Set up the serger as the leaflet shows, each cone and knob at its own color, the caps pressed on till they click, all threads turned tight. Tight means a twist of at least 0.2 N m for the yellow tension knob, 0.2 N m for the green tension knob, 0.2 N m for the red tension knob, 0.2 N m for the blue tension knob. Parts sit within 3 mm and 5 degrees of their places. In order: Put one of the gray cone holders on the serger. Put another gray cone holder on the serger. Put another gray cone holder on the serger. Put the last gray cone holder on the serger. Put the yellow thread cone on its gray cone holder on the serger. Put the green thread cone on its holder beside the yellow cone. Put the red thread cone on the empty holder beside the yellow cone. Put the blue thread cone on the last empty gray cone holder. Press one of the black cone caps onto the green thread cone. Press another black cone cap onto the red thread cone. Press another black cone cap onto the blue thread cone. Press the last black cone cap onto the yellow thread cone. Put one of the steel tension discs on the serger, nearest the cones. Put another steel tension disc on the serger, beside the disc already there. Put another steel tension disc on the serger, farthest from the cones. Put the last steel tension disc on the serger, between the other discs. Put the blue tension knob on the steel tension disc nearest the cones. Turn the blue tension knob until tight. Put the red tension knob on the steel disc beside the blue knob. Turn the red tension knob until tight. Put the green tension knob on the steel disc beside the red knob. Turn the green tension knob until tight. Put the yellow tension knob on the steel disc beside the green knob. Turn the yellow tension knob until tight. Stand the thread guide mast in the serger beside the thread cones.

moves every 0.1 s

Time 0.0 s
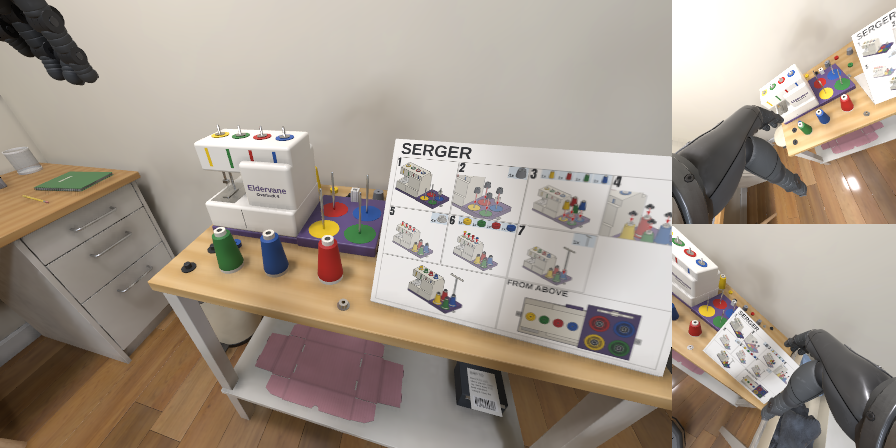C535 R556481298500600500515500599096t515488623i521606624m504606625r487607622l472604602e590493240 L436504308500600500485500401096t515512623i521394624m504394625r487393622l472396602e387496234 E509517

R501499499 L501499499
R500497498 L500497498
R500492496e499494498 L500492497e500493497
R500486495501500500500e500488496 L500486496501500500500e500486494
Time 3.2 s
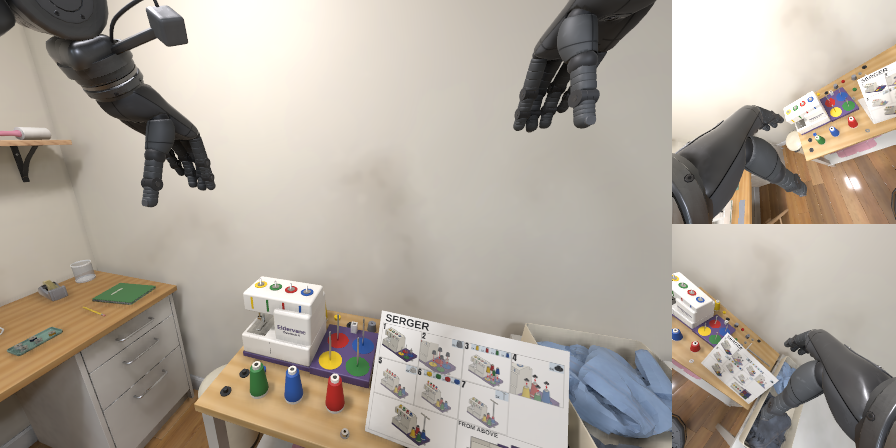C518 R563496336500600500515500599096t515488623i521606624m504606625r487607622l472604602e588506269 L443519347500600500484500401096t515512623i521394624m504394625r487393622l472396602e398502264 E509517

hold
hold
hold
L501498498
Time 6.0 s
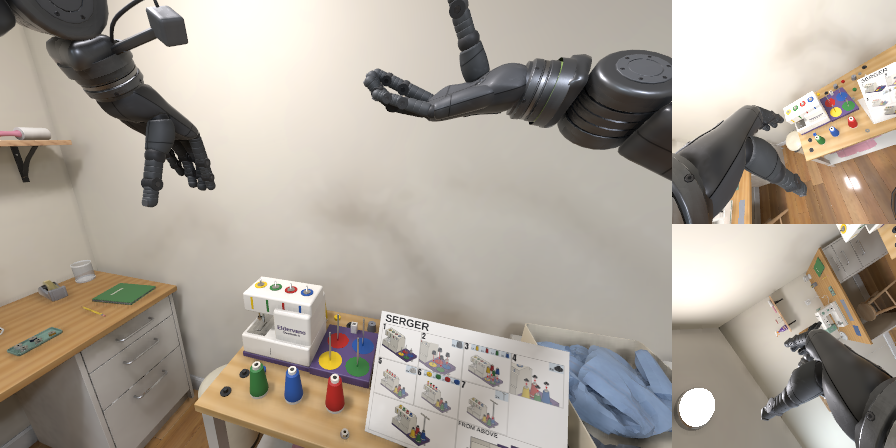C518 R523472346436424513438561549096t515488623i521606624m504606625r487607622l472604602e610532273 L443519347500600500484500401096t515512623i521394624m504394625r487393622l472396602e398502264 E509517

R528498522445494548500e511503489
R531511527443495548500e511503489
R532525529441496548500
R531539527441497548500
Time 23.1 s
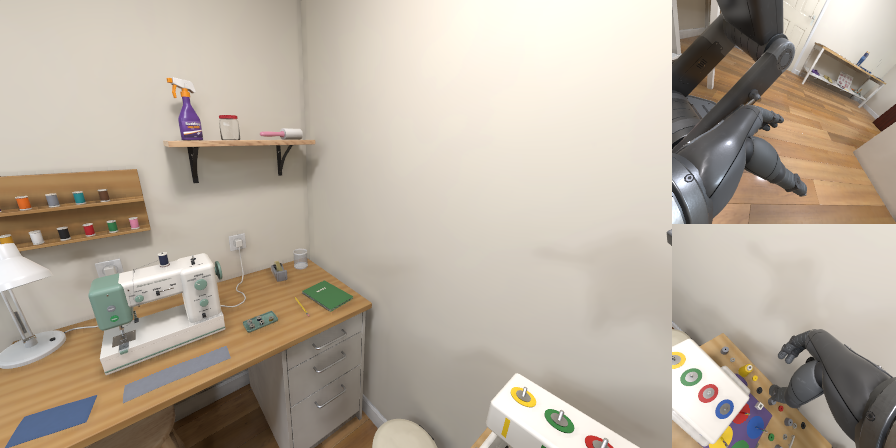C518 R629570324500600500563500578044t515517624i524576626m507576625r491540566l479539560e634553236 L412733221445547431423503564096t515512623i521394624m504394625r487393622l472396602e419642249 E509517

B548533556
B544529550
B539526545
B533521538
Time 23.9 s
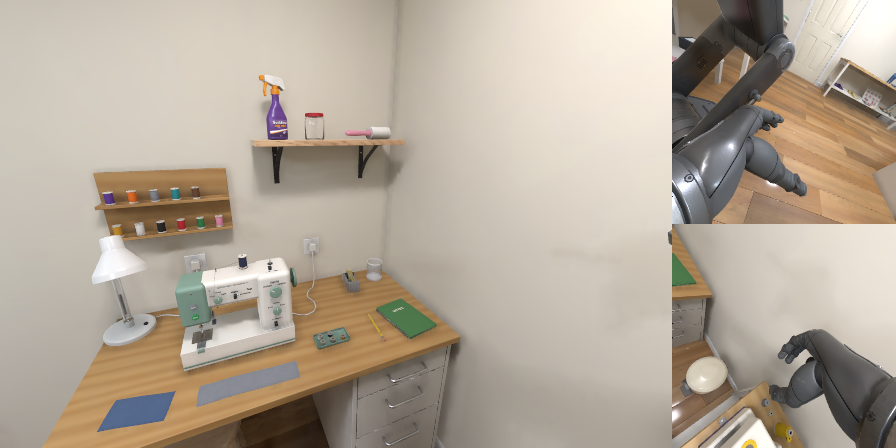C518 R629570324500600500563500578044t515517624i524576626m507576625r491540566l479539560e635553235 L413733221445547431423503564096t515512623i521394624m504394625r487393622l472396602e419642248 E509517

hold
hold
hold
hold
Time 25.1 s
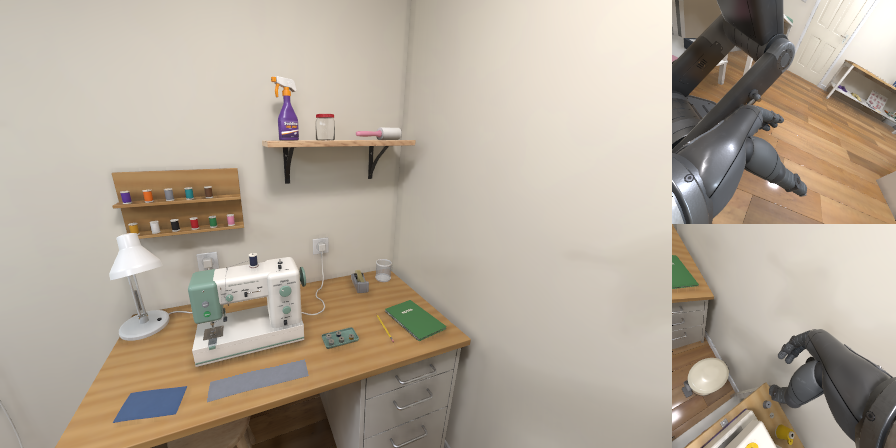C518 R631570322500600500565500576044t515517624i524576626m507576625r491540566l479539560e635554234 L413733222445547431423503564096t515512623i521394624m504394625r487393622l472396602e419642249 E509517

R510499489500504500500 B493496520
R511500489500505500500 B492496521
R511499488500505500500 B492495522
R511499487500505500500 B492496522
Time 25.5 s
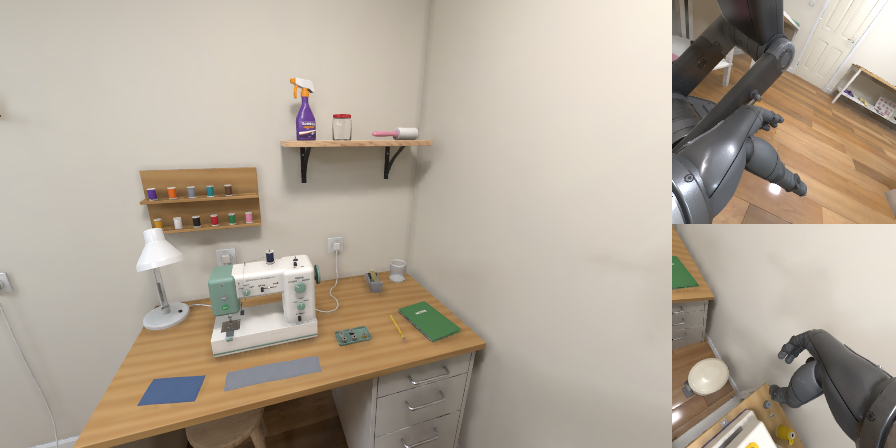C518 R636570317500600501570500571044t515517624i524576626m507576625r491540566l479539560e635556230 L413733222445547431423503564096t515512623i521394624m504394625r487393622l472396602e419642249 E509517

R511499488500504500500 B493496521
R509500489499504499500 B493496520
R507499491499503499500 B494496518
R506500492499503500500 B495497514
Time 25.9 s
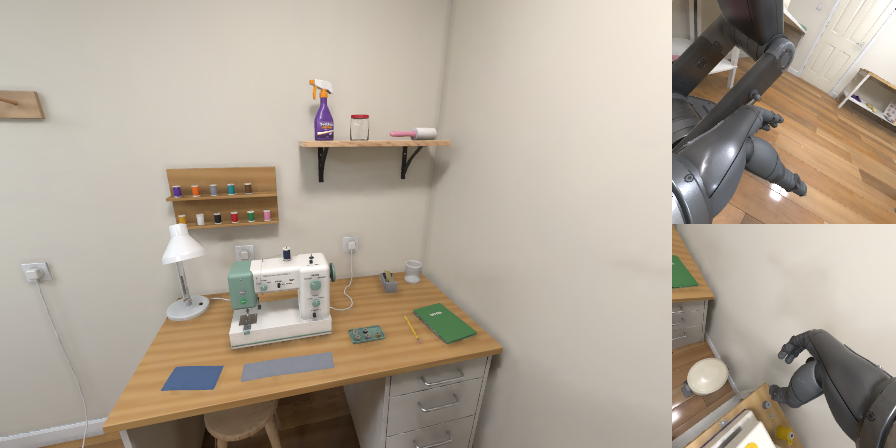C518 R640570312500600500574500568044t515517624i524576626m507576625r491540566l479539560e636557227 L413733222445547431423503564096t515512623i521394624m504394625r487393622l472396602e419642249 E509517

R504499494500502500500 B496498510
R502499497500502500500 B497499507
hold
hold
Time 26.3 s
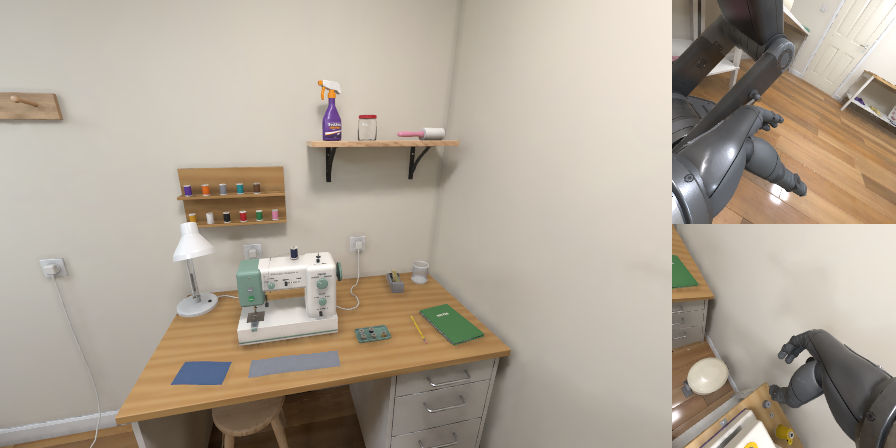C518 R641570310500600500575500566044t515517624i524576626m507576625r491540566l479539560e636558225 L413733222445547431423503564096t515512623i521394624m504394625r487393622l472396602e419642250 E509517

hold
hold
hold
hold
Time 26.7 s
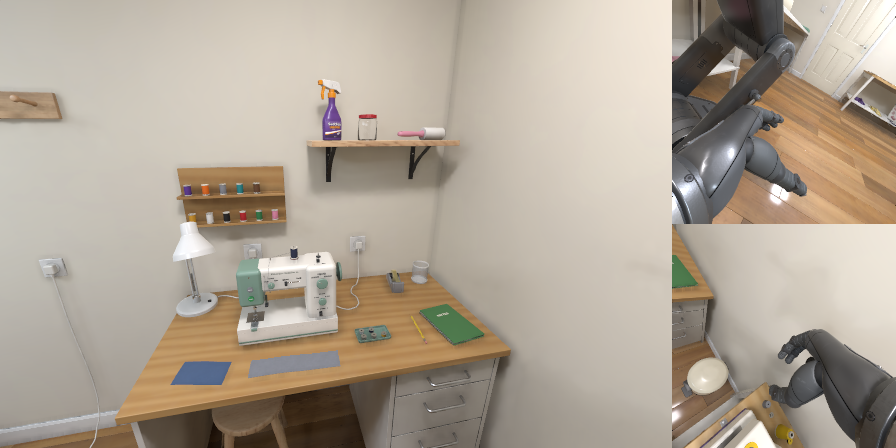C518 R641570310500600500575500566044t515517624i524576626m507576625r491540566l479539560e636558225 L413733222445547431423503564096t515512623i521394624m504394625r487393622l472396602e419642249 E509517

hold
hold
E499500
E488504
E465513
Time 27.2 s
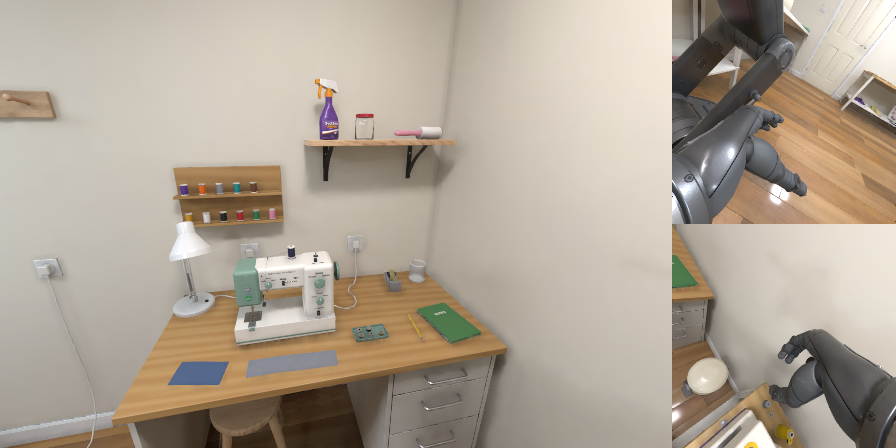C518 R640570313500600500574500567044t515517624i524576626m507576625r491540566l479539560e636558228 L413733220446547430422503562096t515512623i521394624m504394625r487393622l472396602e418642248 E508518

E434524
E402536
E374546
E353554
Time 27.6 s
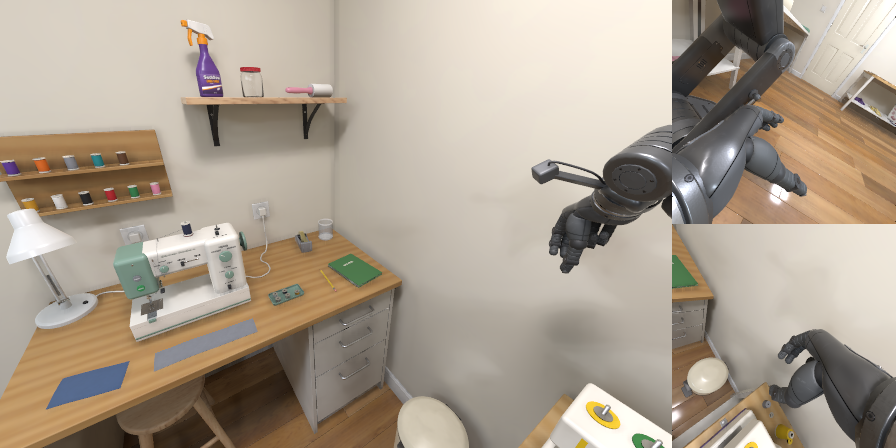C527 R594567363500600500541500591044t515517624i524576626m507576625r491540566l479539560e624554283 L423729186479547414403503525096t515512623i521394624m504394625r487393622l472396602e417639214 E484526

E340558
E337559
E343557
E359551
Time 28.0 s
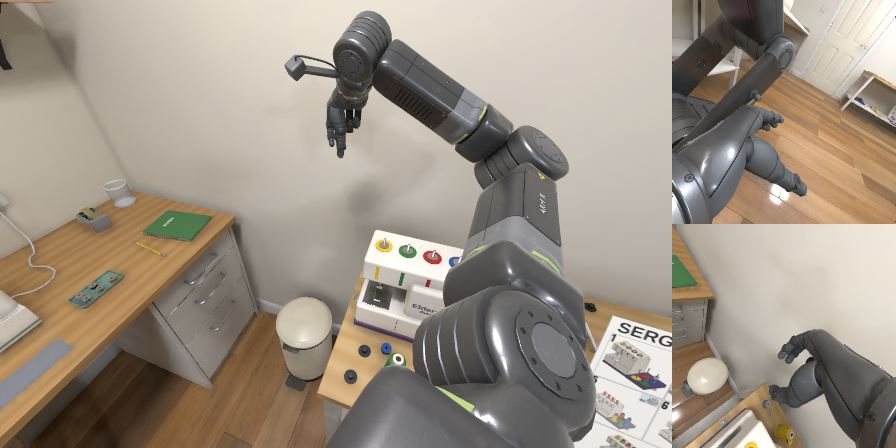C541 R487561394500600500474500597044t515517624i524576626m507576625r491540566l479539560e561549351 L466724150537547420409503459096t515512623i521394624m504394625r487393622l472396602e444634167 E445541

E381543
E411532
E446520
hold
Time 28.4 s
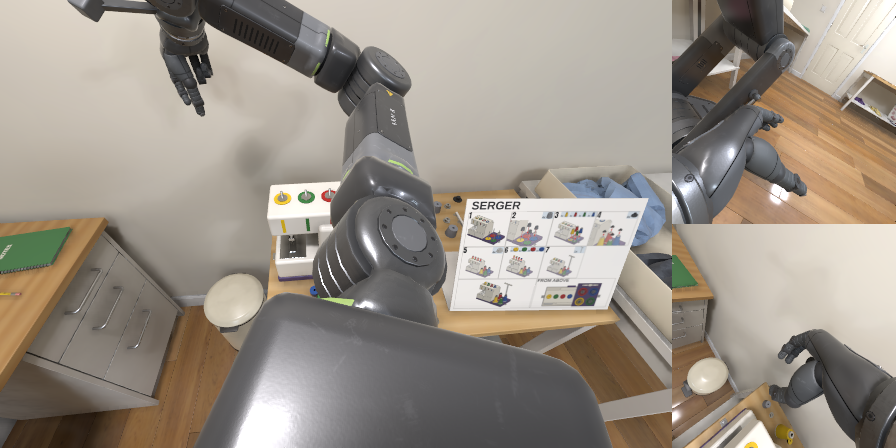C548 R429559380500600500441500581044t515517624i524576626m507576625r491540566l479539560e513546367 L497722145564547439430503429096t515512623i521394624m504394625r487393622l472396602e470631153 E424548

hold
hold
hold
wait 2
R504507504500503500500
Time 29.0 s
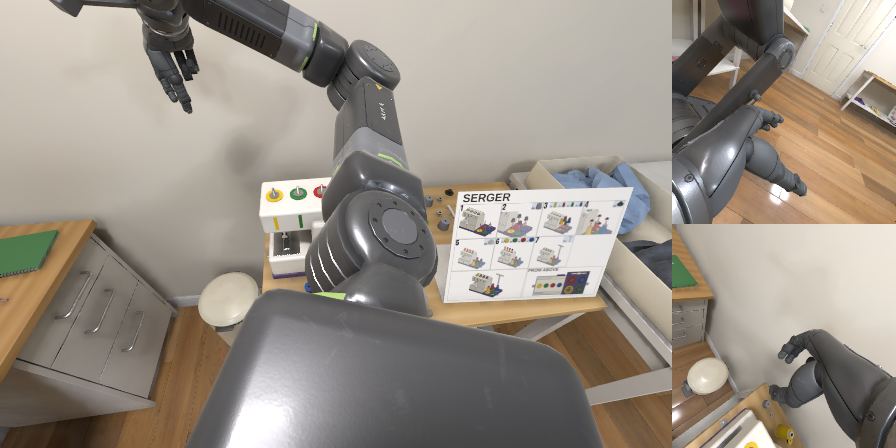C549 R426559379500600500440500580044t515517624i524576626m507576625r491540566l479539560e510546367 L498721145565547440431503427096t515512623i521394624m504394625r487393622l472396602e471631153 E423549

R510516509500506499500
R518529517501511499500
R523538522501515498500
R526542525501519498500
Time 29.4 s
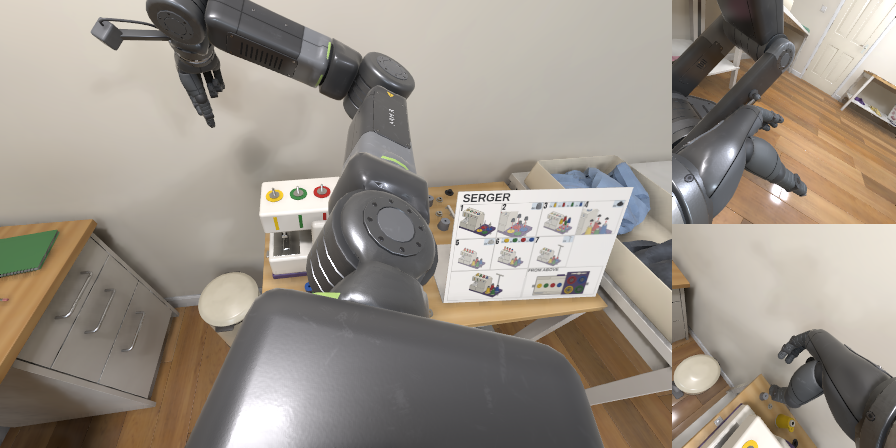C549 R434571386502600501454500589044t515517624i524576626m507576625r491540566l479539560e517550367 L498721145565547440431503427096t515512623i521394624m504394625r487393622l472396602e471631153 E423549

R526540524501520498500
R524538523501521498500
R522536521501521497500
R521536521501521497500
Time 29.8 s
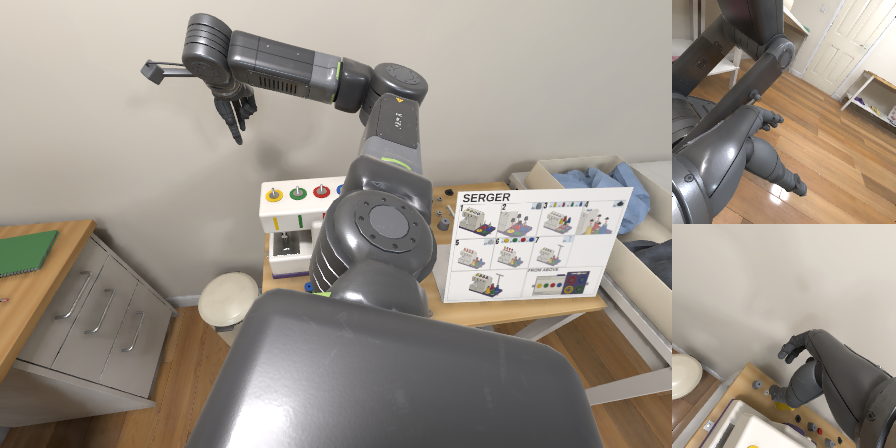C549 R444586395505600501480500598044t515517624i524576626m507576625r491540566l479539560e523553366 L498721145565547440431503427096t515512623i521394624m504394625r487393622l472396602e471631153 E423549

R520536520501521497500
R519536518501521498500
R517536516500520498500
R515537515500520498500
